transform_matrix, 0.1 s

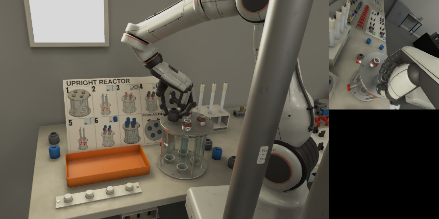R 458 185 227, 1 -1 -100, -17 -99 0, 33, tips 20 39 176, 34 93 178, 9 94 177, -14 57 86, -30 57 78. Base. Camera -405 374 642, 89 -16 -42, -15 -99 7
matrix: 0.986 -0.166 0.015 0.458 -0.166 -0.986 -0.005 0.185 0.015 0.003 -1.000 0.227; gripper: 0.033; thumb: 0.020 0.039 0.176; index: 0.034 0.093 0.178; middle: 0.009 0.094 0.177; ring: -0.014 0.057 0.086; little: -0.030 0.057 0.078
base: 0.000 0.000 0.000

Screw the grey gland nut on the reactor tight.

matrix: 0.806 -0.592 0.005 0.458 -0.592 -0.806 -0.005 0.184 0.007 0.001 -1.000 0.225; gripper: 0.018; thumb: 0.024 0.068 0.167; index: 0.032 0.079 0.174; middle: 0.008 0.080 0.172; ring: -0.014 0.058 0.083; little: -0.030 0.058 0.075
